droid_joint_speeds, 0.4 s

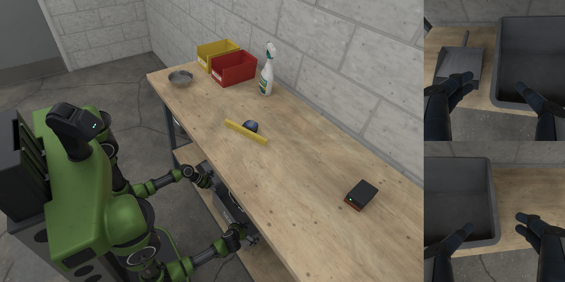R joints 1 -5 97 41 -58 60, 585 -186 462, 70 -12 -71, -4 -99 13, 72, tips 0 -45 145, 12 44 146, -12 44 146. L joints 1 -5 97 41 -58 60, 586 186 462, 69 12 -71, 4 -99 -13, 72, tips 0 45 146, 12 -44 147, -12 -44 146. Torso joints 294. Camera 110 -616 1759, 35 61 -71, 87 -50 0

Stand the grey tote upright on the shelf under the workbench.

[0.01, -0.41, 0.50, -0.18, -0.34, 0.32, 0.43, 0.000, 0.000, 0.000, 0.000, 0.000, 0.000, 0.000, 0.000, 0.000, 0.02, -0.41, 0.49, -0.14, -0.33, 0.28, 0.42, 0.000, 0.000, 0.000, 0.000, 0.000, 0.000, 0.000, 0.000, 0.000, 0.000]
